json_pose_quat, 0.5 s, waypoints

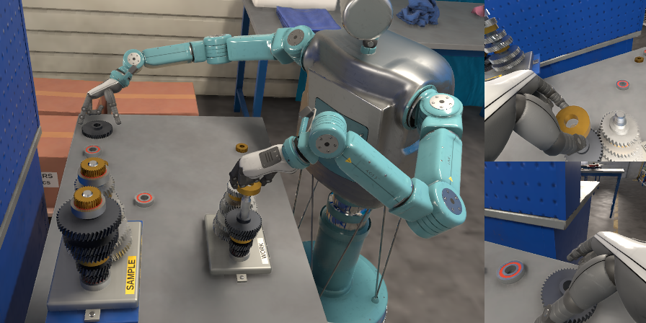R 617 -546 44, 31 58 -75, 88 -47 0, 68, tips 15 -9 124, 15 103 124, 6 44 74. L 580 130 233, -15 -40 -91, -94 34 0, 29, tips 15 -16 124, 15 -75 125, 6 -45 63. Base. Camera 1165 768 879, -54 -62 -57, -79 61 10
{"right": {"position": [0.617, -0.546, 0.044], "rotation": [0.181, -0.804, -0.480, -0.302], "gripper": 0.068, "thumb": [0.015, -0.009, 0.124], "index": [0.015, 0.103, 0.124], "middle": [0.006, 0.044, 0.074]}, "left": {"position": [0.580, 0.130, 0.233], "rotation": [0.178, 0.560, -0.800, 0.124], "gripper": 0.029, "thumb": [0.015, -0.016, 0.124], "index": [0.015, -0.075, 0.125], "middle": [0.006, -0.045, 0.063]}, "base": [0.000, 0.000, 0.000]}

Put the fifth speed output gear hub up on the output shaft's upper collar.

{"right": {"position": [0.618, -0.561, 0.031], "rotation": [0.178, -0.811, -0.465, -0.309], "index": [0.015, 0.102, 0.125]}, "left": {"gripper": 0.014, "thumb": [0.018, -0.040, 0.119], "index": [0.018, -0.052, 0.120]}}
